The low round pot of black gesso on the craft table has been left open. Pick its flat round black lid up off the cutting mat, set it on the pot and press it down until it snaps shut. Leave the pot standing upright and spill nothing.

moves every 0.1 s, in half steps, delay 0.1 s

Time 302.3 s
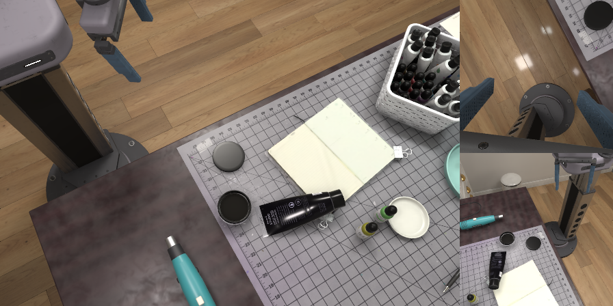C567 R459650371519597514488516402128e385533365

hold
R502502499500500500496
R511510492503498496500
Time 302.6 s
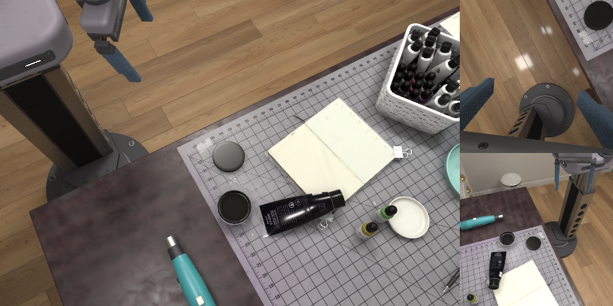C567 R459650371519597514488516402124e385533365

R524518481504496491495
R534526471506494486500
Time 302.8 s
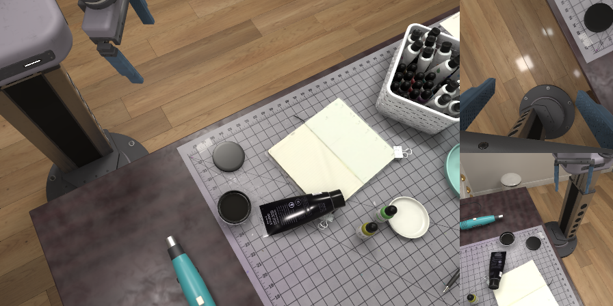C567 R460652370521597515490518402119e387534365

R543532466505492484496
R546534462504494482500
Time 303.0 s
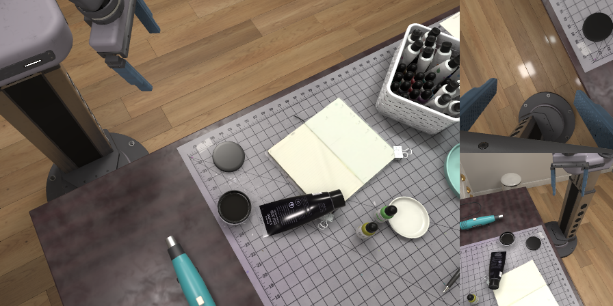C567 R464655366526595518493520402115e390534364

R547532461501494481496
R546530462501494481500
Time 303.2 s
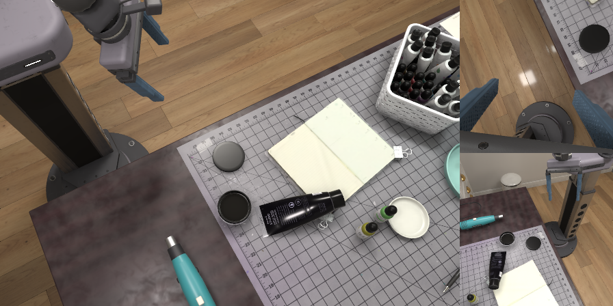C567 R470659362532593520497522403111e396536361

R546530462500494482495
R546532462498496483500
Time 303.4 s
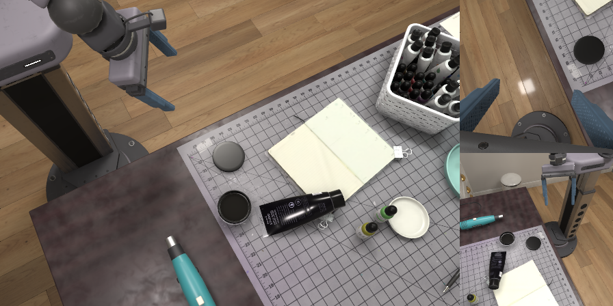C567 R474662358537590521500523403106e402537359

R544530463497496481496
R544530463497496481500
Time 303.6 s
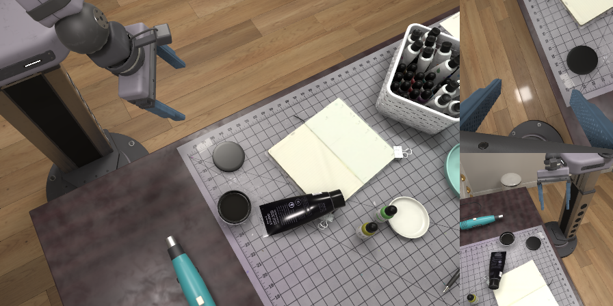C567 R479666354542588521503522402102e407540355

R546530462497496481496
R545532465496498480500
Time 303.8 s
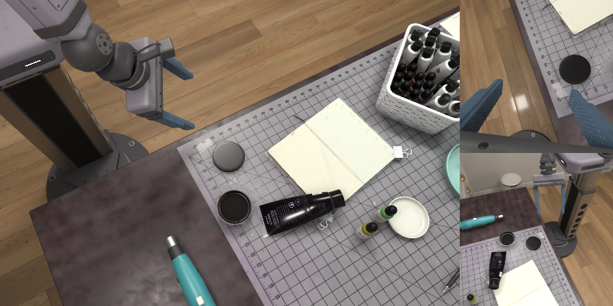C567 R484669349547586521506521402098e412543352

R545532465495498478500
R543532466493498479500
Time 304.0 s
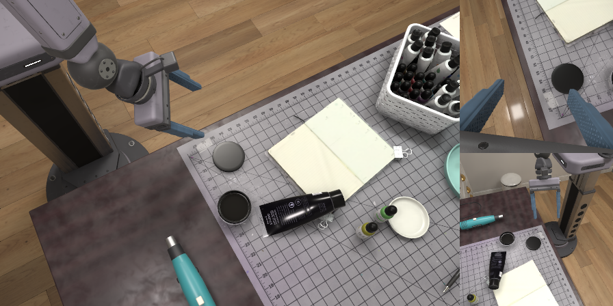C567 R488673346553582520508519402098e416546348

R543532466491500478500
R541534467490500476500
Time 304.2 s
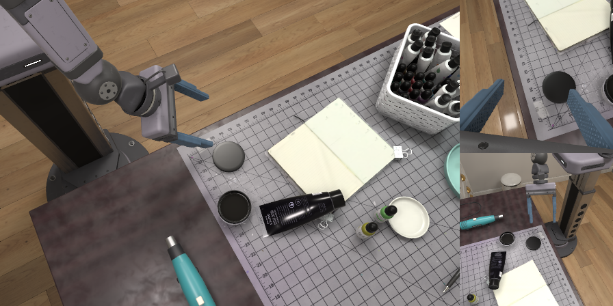C567 R493677342559578519510516402098e421551344

R540536468490500476500
R536534470490502476500
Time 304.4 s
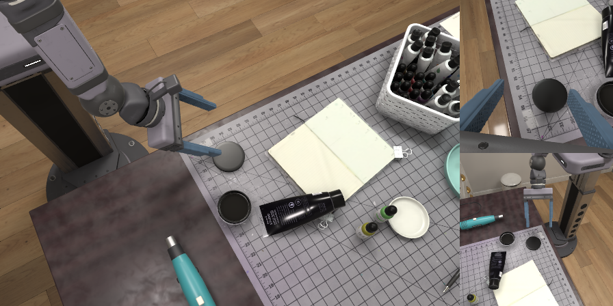C567 R497681338566574516511511401098e425556341

R532532474489504479500
R526526480489504483500
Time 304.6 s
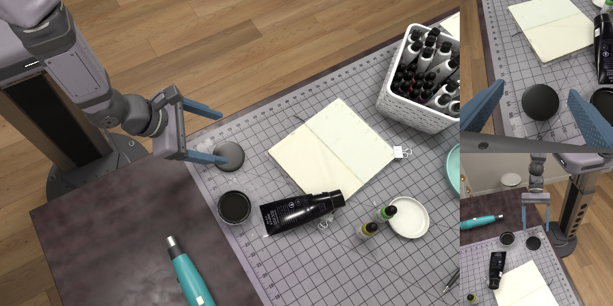C567 R501685335572568512511506401098e429562338

R518520486491502487500
R510510493
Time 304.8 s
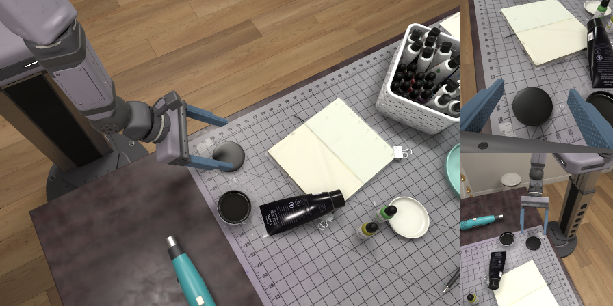C567 R504687333576564509510502401098e432567336

hold
hold
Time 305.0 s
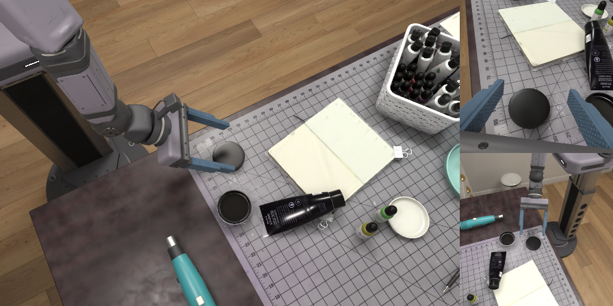C567 R505688332577563508510500401098e434569335

hold
hold
R505512504499500498500
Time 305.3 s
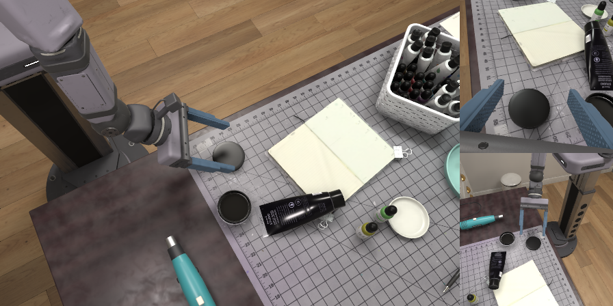C567 R505688332577563508510500401098e434569335

R507528510
R509542509
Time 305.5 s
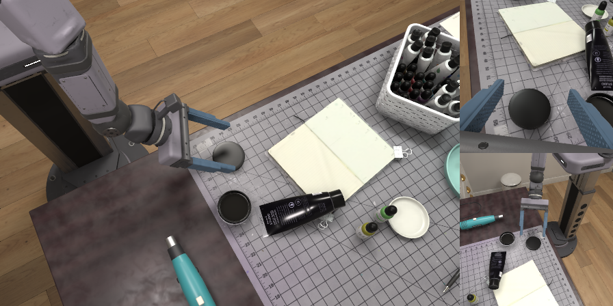C567 R505690333578563508510500401098e434570335

R510548506
R506548503500502500500
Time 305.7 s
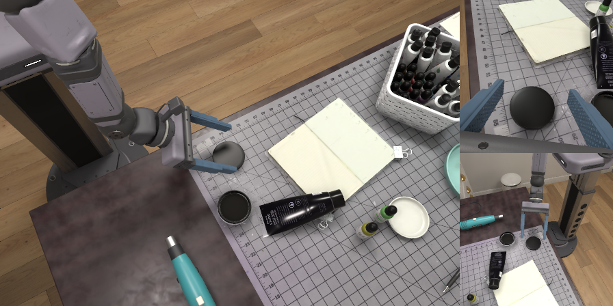C567 R506695334578563508510500401098e437574335

R504540503
R501530502
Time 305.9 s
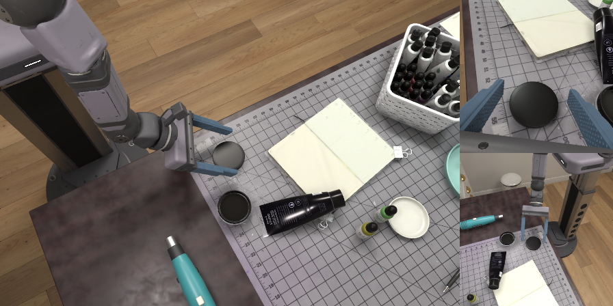C567 R507700334578563507509500400098e439579335

R498522501
R500512500
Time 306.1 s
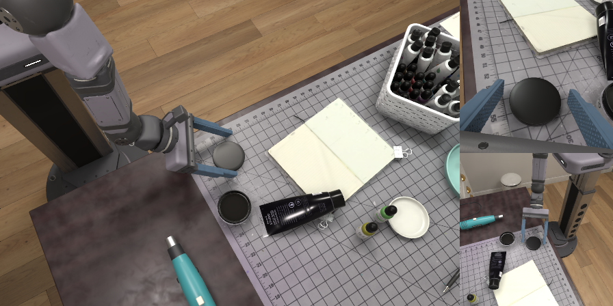C567 R507703335578562507509500400098e441583335

R500506500
hold
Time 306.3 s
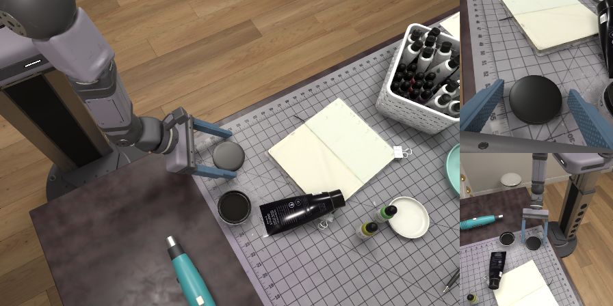C567 R507704335578563507509500400098e441584334

hold
R500500500500500500470
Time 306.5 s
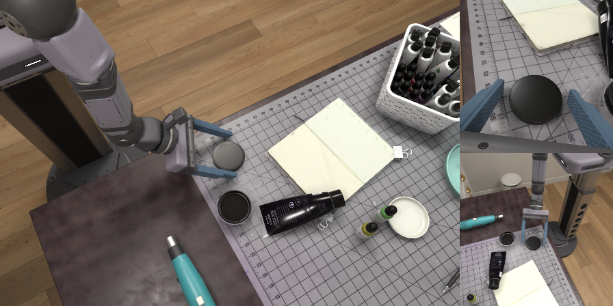C567 R507704335578563507509500400098e441584334

hold
hold
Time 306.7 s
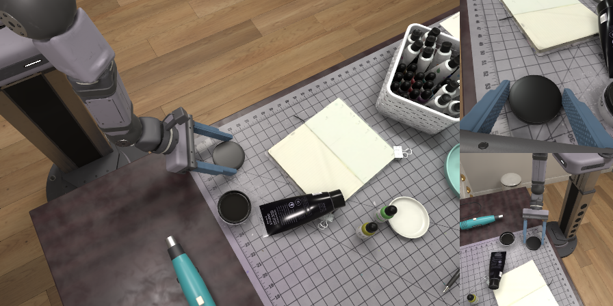C567 R507704335578563507509500400080e441584334

hold
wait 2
R500486500
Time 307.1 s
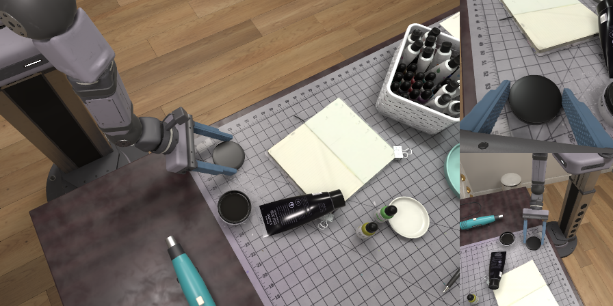C567 R507704335578563507509500400079e441584334

R499472498500502500500
R499458489
